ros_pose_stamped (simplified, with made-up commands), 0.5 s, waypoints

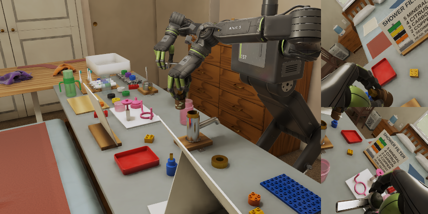R 394 -235 223, 1 0 -100, 92 40 1, 30, tips 15 23 124, 24 68 125, 7 68 125, -10 43 56, -22 42 50. L 518 119 210, 0 0 -100, -100 0 0, 15, tips 16 -31 124, 24 -62 125, 5 -60 125, -10 -42 56, -22 -42 51. Base. Camera 975 949 546, -39 -84 -37, -90 43 -4
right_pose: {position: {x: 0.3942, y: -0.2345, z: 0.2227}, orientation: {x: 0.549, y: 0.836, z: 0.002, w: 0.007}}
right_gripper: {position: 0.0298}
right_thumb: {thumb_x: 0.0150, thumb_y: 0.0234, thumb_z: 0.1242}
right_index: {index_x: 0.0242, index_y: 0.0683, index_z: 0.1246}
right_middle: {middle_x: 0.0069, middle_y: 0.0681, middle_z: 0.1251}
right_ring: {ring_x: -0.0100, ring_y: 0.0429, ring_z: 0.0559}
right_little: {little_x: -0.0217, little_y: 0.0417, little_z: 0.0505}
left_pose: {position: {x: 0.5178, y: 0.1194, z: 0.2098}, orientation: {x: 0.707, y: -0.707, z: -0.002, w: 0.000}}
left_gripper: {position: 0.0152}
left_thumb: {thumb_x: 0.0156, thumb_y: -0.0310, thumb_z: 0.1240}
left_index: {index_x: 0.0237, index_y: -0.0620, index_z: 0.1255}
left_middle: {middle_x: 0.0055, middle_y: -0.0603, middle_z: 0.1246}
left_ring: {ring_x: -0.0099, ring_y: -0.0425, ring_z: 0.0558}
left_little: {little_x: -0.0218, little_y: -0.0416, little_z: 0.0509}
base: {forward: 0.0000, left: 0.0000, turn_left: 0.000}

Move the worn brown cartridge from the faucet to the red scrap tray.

right_pose: {position: {x: 0.3948, y: -0.2345, z: 0.2227}, orientation: {x: 0.549, y: 0.836, z: 0.002, w: 0.006}}
right_gripper: {position: 0.0149}
right_thumb: {thumb_x: 0.0171, thumb_y: 0.0512, thumb_z: 0.1153}
right_index: {index_x: 0.0226, index_y: 0.0562, index_z: 0.1207}
right_middle: {middle_x: 0.0059, middle_y: 0.0540, middle_z: 0.1199}
right_ring: {ring_x: -0.0101, ring_y: 0.0432, ring_z: 0.0558}
right_little: {little_x: -0.0211, little_y: 0.0409, little_z: 0.0510}
left_pose: {position: {x: 0.6522, y: 0.1267, z: 0.1759}, orientation: {x: 0.707, y: -0.707, z: -0.001, w: -0.001}}
left_gripper: {position: 0.0000}
left_thumb: {thumb_x: 0.0176, thumb_y: -0.0517, thumb_z: 0.1166}
left_index: {index_x: 0.0218, index_y: -0.0485, index_z: 0.1204}
left_middle: {middle_x: 0.0063, middle_y: -0.0523, middle_z: 0.1216}
left_ring: {ring_x: -0.0102, ring_y: -0.0425, ring_z: 0.0558}
left_little: {little_x: -0.0214, little_y: -0.0414, little_z: 0.0511}
base: {forward: 0.0001, left: -0.0001, turn_left: 0.000}
